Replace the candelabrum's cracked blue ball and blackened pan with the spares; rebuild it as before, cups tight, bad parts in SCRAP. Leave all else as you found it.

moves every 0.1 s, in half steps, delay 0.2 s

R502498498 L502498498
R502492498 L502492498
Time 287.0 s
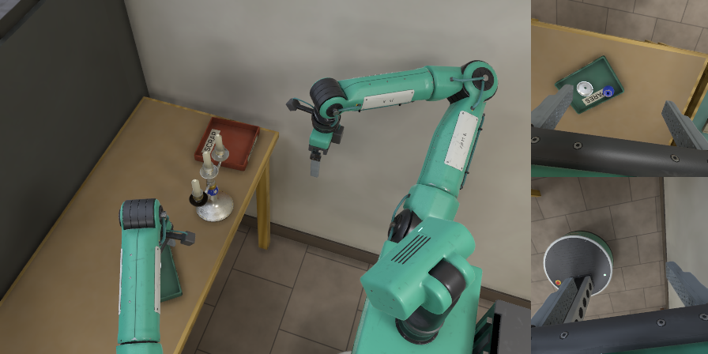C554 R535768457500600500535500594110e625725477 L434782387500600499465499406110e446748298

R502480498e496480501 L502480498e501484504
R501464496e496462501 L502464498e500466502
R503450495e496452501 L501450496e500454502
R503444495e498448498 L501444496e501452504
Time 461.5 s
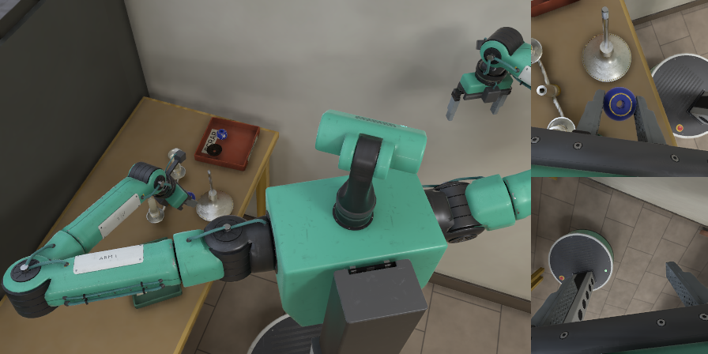C554 R631748475500600501599500516110e694705407 L446809460534588532568500427036e380745365

L543472568502484500500
L529482544500486500500
L516490526500490500500
L508494511
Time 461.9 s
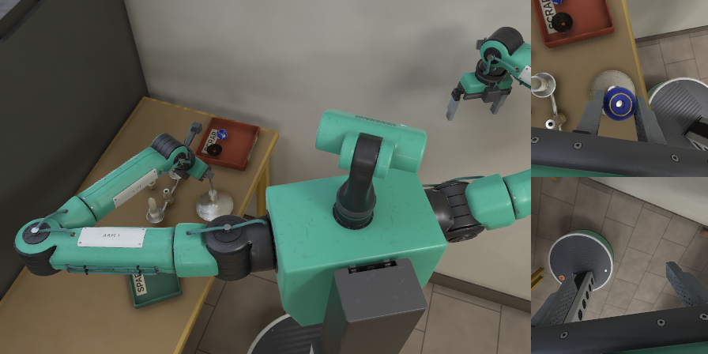C554 R631748475500600500599500516110e694705407 L456803475530588535576500435036e379747385

hold
L500498498
hold
hold
hold
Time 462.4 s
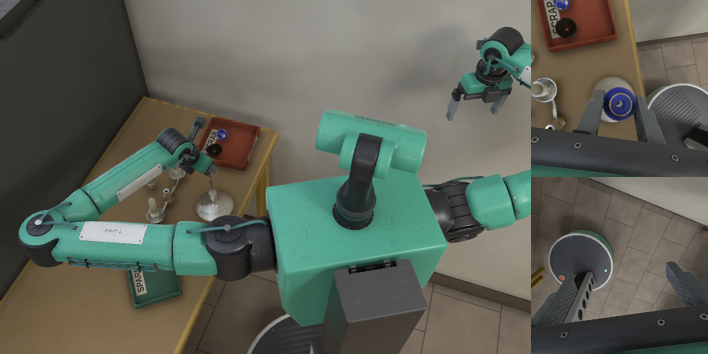C554 R631748475500600501599500516110e694705407 L457802477530588536577500436036e379748387

hold
L499500496
hold
L499498496
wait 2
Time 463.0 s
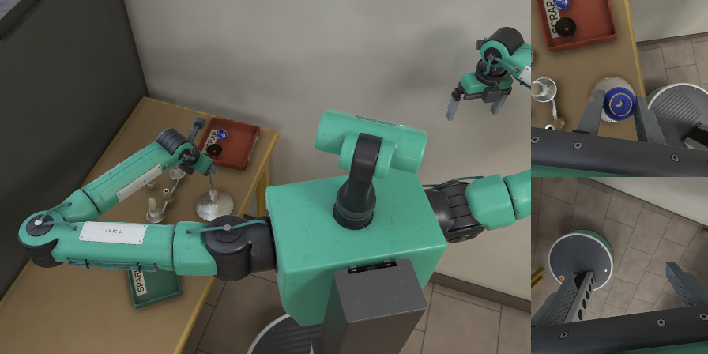C554 R631748475500600501599500516110e694705407 L456803477530588536577500436036e379748387

hold
L500500500
L498502500
L500506498
L500506498
L502506498
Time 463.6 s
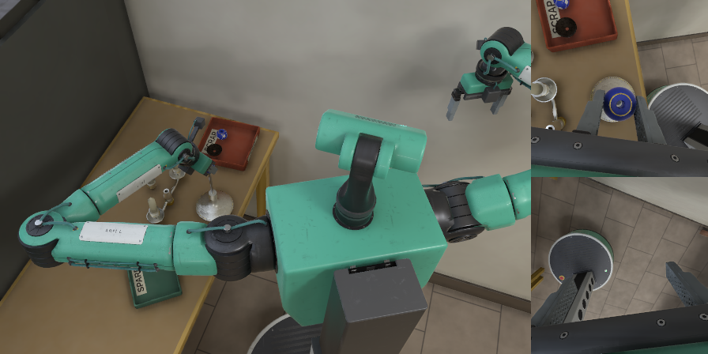C554 R631748475500600501599500516110e694705407 L456803477530588536577500436036e379748387

L500506498e498494502
L499508496
L500504498
hold
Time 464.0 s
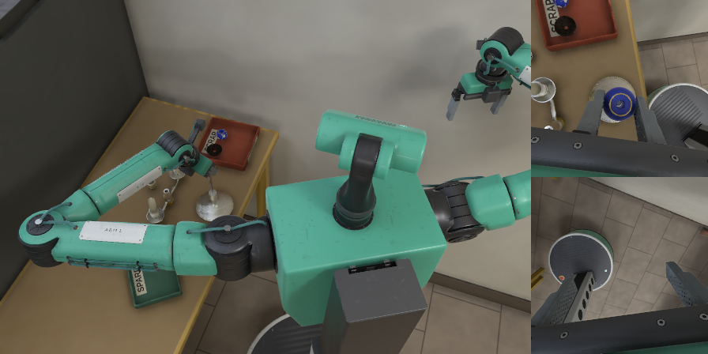C554 R631748475500600500599500516110e694705407 L456805477530588536577500436036e379747387

hold
hold
L500508498
L500520498
L500530498
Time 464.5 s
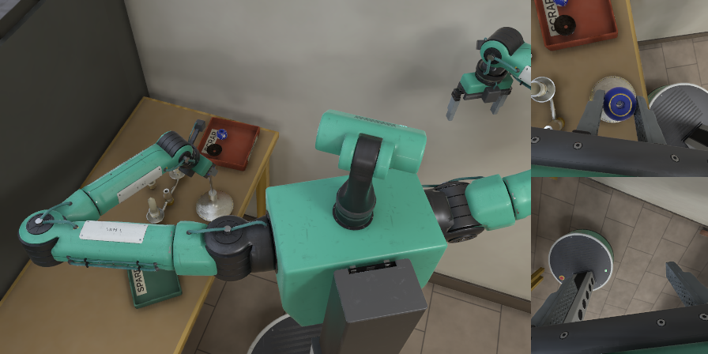C554 R631748475500600501599500516110e694705407 L456806477530588536577500436036e379747388

L500534498
L500538498
L499538496
L500538498
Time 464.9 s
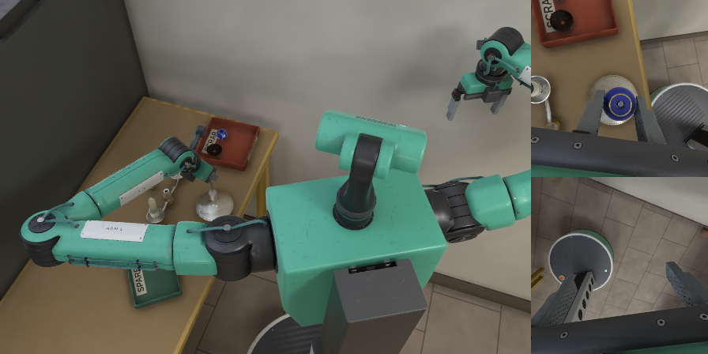C554 R631748475500600501599500516110e694705407 L456813477530588536577500436036e379749389

L500538498
L500538498
L499538496
L500536498
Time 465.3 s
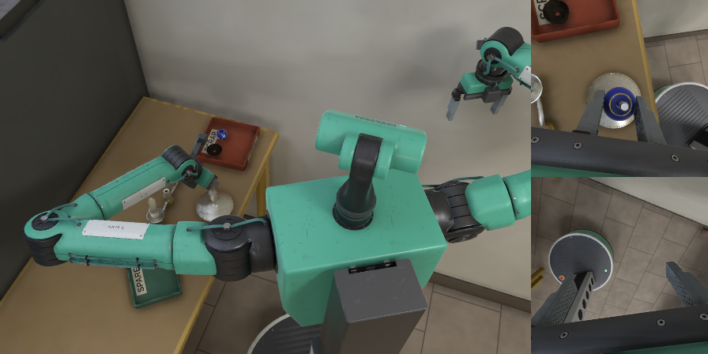C554 R631748475500600501599500516110e694705407 L456822477530588536577500436036e380752390

L500536498
L500530498
L500524498
L500516498
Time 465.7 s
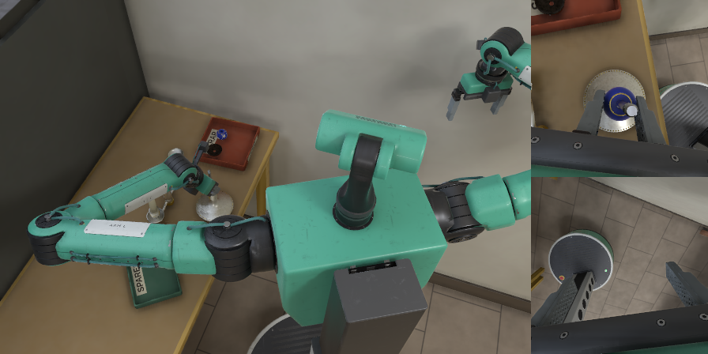C554 R631748475500600501599500516110e694705407 L456830477530588536577500436036e380754391

L500512498
hold
hold
hold
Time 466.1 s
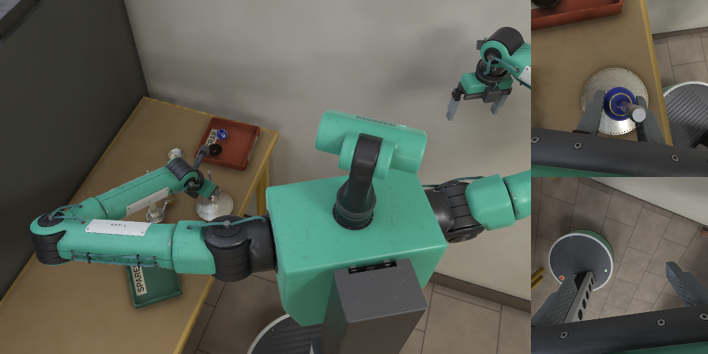C554 R631748475500600501599500516110e694705407 L456833477530588536577500436036e380755392

L500498498500500500513
hold
hold
hold
hold
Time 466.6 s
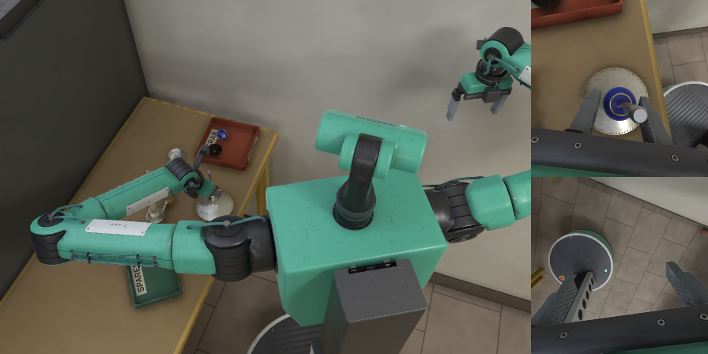C554 R631748475500600501599500516110e694705407 L456833477530588536577500436049e380755392

hold
L497486492
L490468485
L478440473498496502500
L464418465497490505494
L446412466489478508500
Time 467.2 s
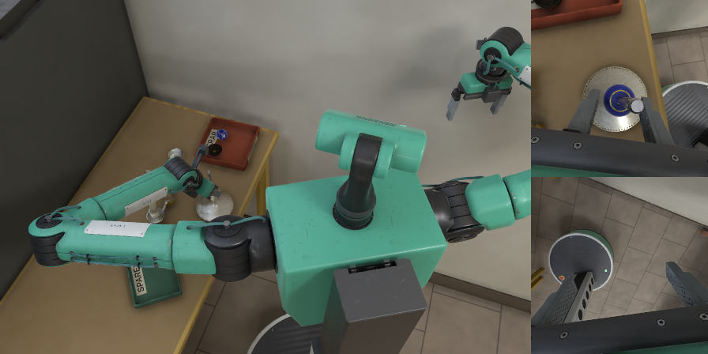C554 R631748475500600500599500516110e694705407 L455829475529589536577500437049e380752387

L429426473482466511500
L418462493476456512500
L413500514472452513500e498494525
L410540533469452511500e501502555
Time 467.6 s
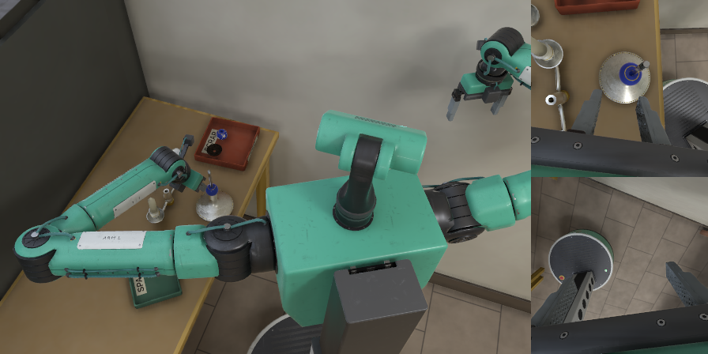C554 R631748474500600501599500516110e694705407 L442812469517593532588500452043e379748378

L414564544469452509500
L432572541471452507500
L452564532472454504500
L471546519478464501500
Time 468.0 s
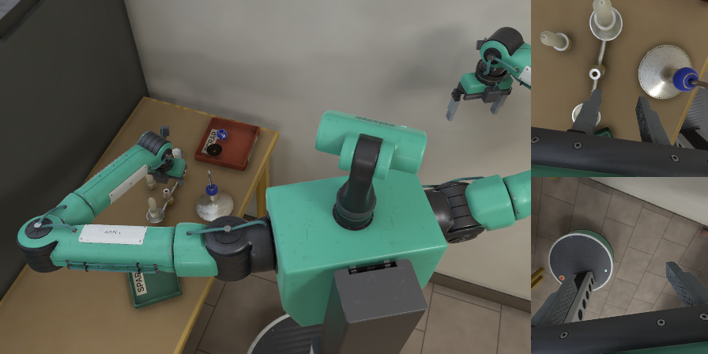C554 R631748475500600500599500516110e694705407 L424821476503599514599499486043e380749391

L485530510486476500500
L494512503
L498504500
hold
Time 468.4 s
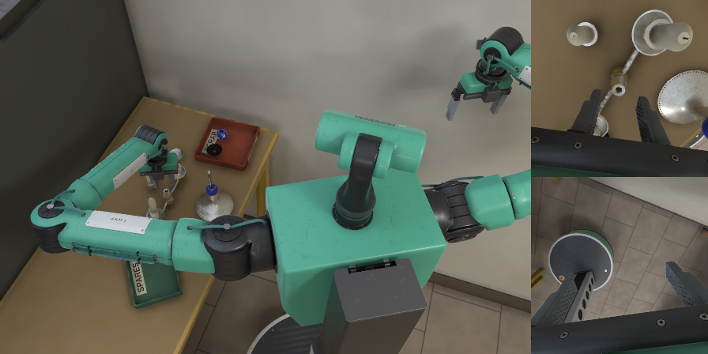C554 R631748475500600501599500516110e694706407 L419830480500600500600500509043e381752399

L500498498500500500500
L502498498
L502500498
L502510498
L500524498
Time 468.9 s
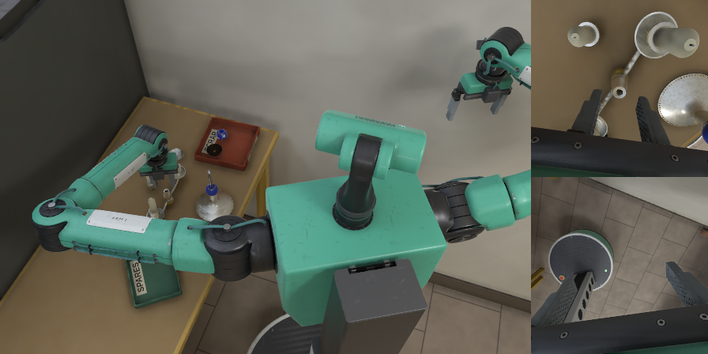C554 R631748475500600501599500516110e694706407 L419831480500600500600500509043e381752399

L500546498
L501564496
L501576496
L501574496e507518521
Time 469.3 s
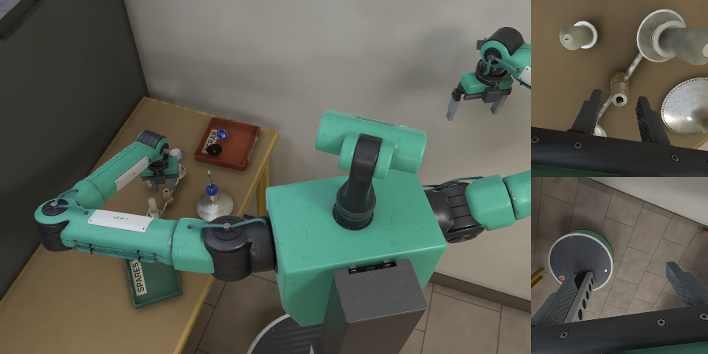C554 R631748475500600501599500516110e694706407 L419840480500600500600500509043e382755400

L501556496
L500534498
L500514498
L500502498
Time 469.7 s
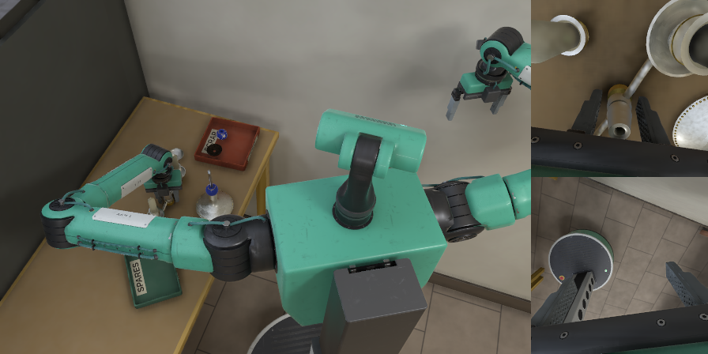C554 R631748475500600501599500516110e694705407 L418852480500600500600500509043e383758404

hold
hold
L500490498500500500495
L500484498
L500482500
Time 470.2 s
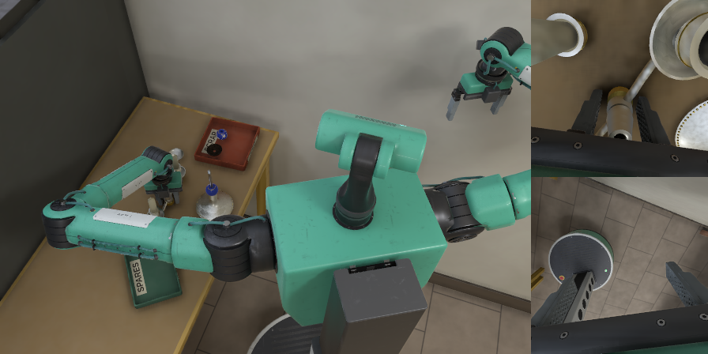C554 R631748475500600501599500516110e694705407 L418852480500600500600500509039e383758403

L502484500
hold
hold
L500498498
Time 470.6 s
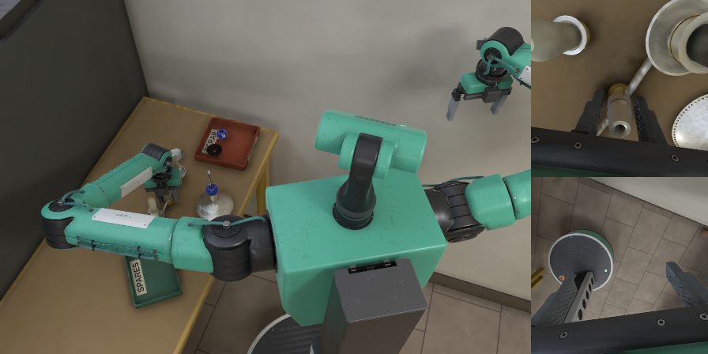C554 R631748475500600501599500516110e694705407 L419850480500600500600500509038e383757403

L500498498500500500462
hold
hold
hold
hold
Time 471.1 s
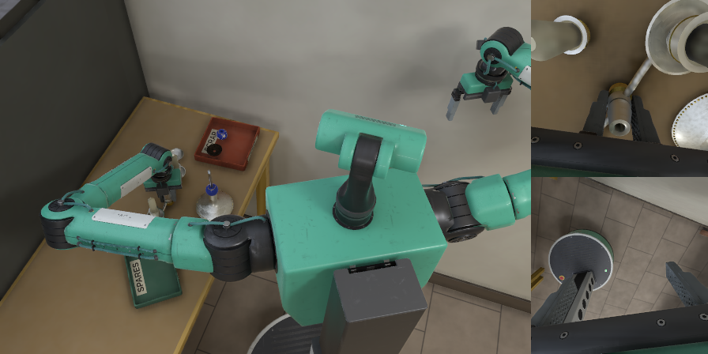C554 R631748475500600501599500516110e694705407 L418850480500600500600500509027e383757403

hold
L500496498
L500492498
L502492502
L503492504
L503494504
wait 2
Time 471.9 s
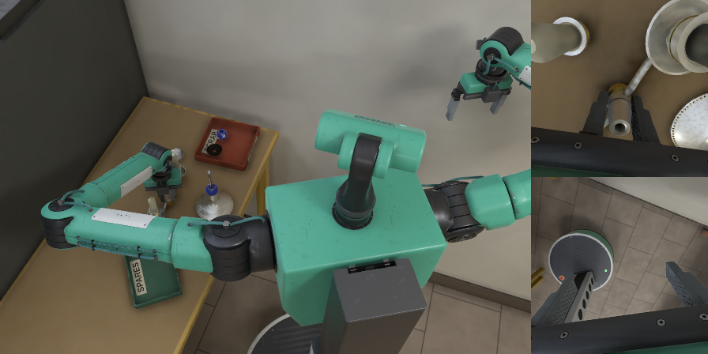C554 R631748475500600501599500516110e694705407 L419849480500600500600500509027e383757403

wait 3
L499498496
L499500496
hold
hold
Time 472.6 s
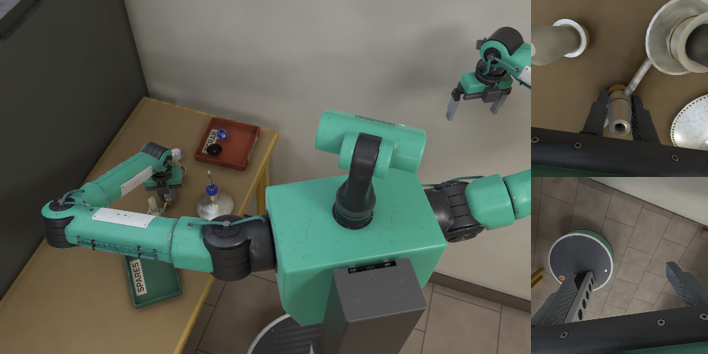C554 R631748475500600501599500516110e694705407 L418850480500600500600500509027e383757403

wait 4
L502496498500500500511
hold
hold
hold
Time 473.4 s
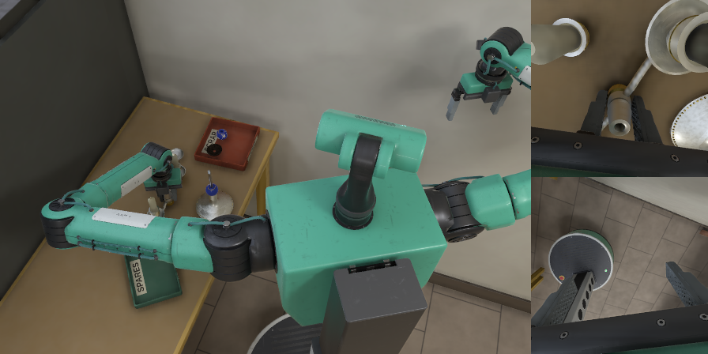C554 R631748475500600501599500516110e694705407 L419849480500600500600500509038e383757403

L500504500
L500510500
L500514498
L500514498
L502510498
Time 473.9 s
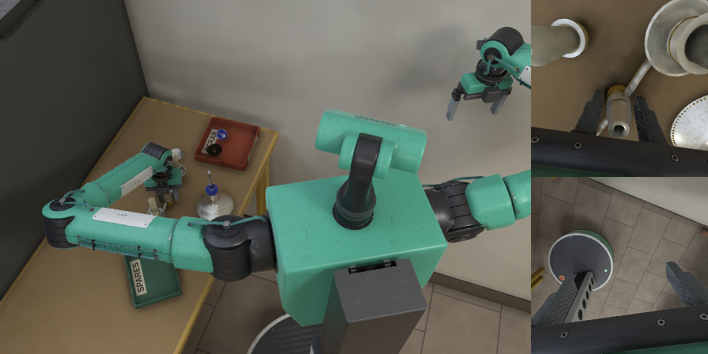C554 R631748475500600501599500516110e694705407 L419851481500600500600500509038e383758404

L502504498
hold
hold
L500498498500500500462
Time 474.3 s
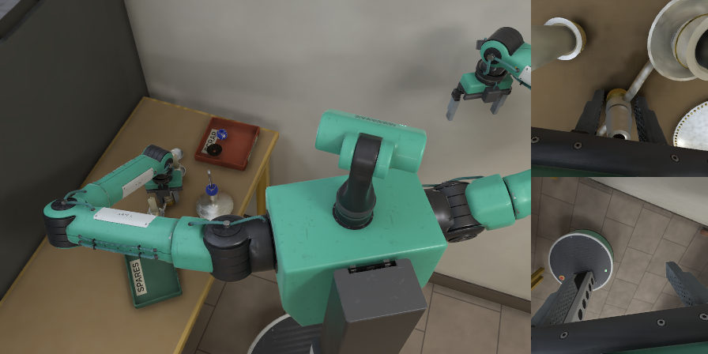C554 R631748475500600501599500516110e694705407 L419853480500600500600500509038e383759404

hold
hold
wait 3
L500484498
L500466498
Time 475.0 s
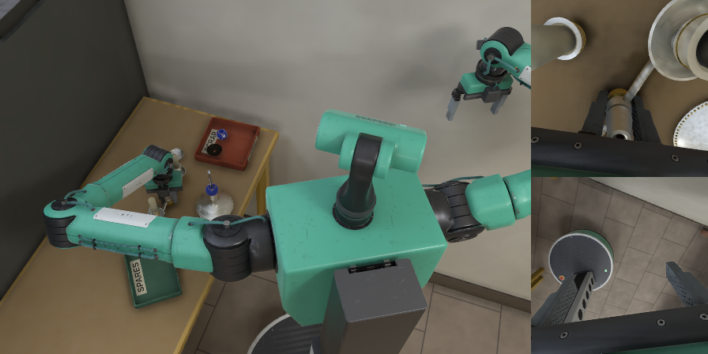C554 R631748475500600501599500516110e694705407 L419853480500600500600500509028e383759404

L504438499
L508414497
L514402498
L519406495
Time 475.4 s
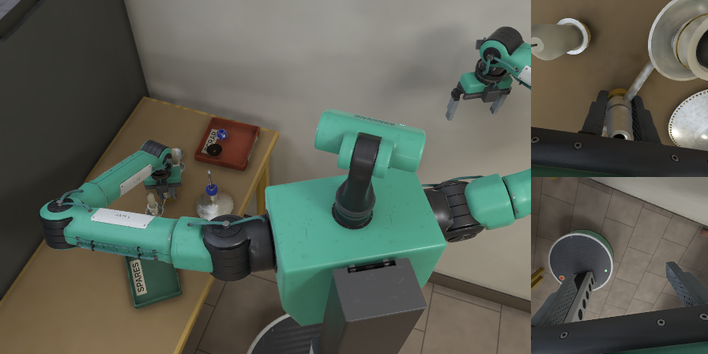C554 R631748475500600500599500516110e694705407 L419842480500600500600500509028e382755401

L528410496500502500500e498476498
L534414495e498474502
L543416493e502478512
L551420492e503480516
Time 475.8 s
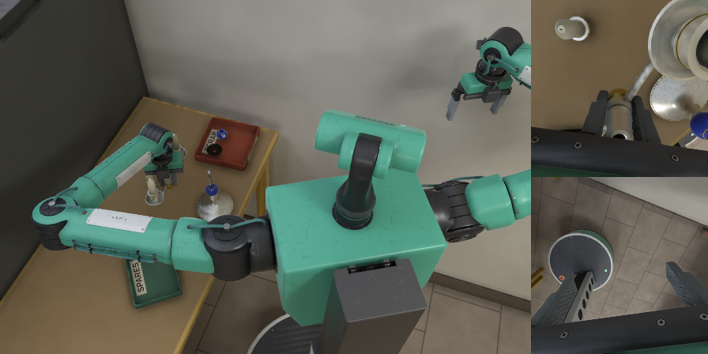C554 R631748475500600500599500516110e694705407 L424824480500600500600500508028e381750400

L559426491500502500500
L565434492
L571442491500502500500
L575450490
